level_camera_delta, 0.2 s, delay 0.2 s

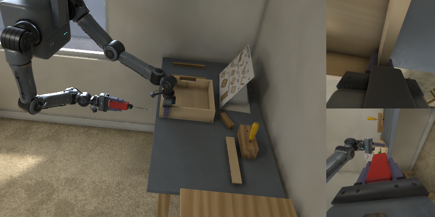R -155 1127 1474, 100 7 -6, -8 96 -26, 46. L 110 1160 1470, -1 100 0, -5 0 -100, 19. Base. Camera 1192, 5 61 79, 100 -8 0

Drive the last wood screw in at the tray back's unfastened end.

R480512519498499494490 L500500500500497500481 B500500500
